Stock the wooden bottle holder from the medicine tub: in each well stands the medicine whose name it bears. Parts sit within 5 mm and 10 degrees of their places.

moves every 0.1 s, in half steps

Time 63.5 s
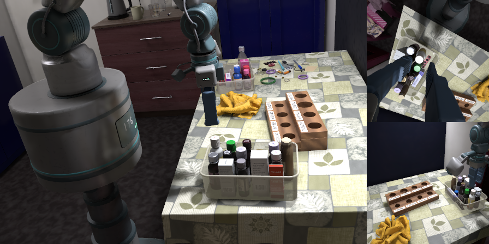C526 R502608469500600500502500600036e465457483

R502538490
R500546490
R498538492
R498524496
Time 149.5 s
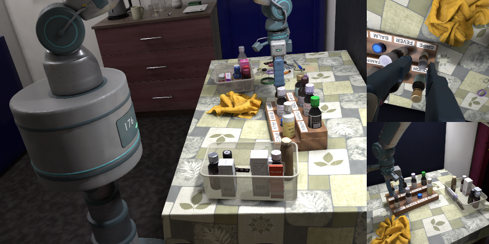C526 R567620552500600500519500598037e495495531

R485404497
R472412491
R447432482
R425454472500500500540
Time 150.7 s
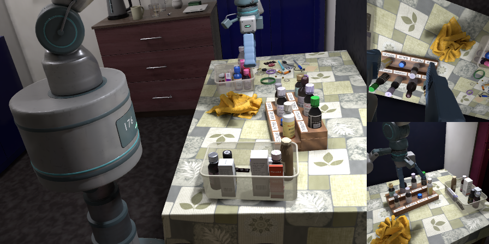C526 R543598544500600500519500598090e476467525

hold
hold
hold
hold
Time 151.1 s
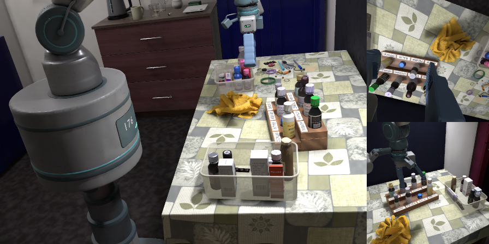C526 R543598544500600500519500598090e476467525

hold
hold
hold
hold
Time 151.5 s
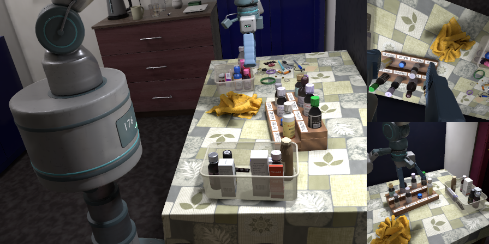C526 R543598544500600500519500598090e476467525

done
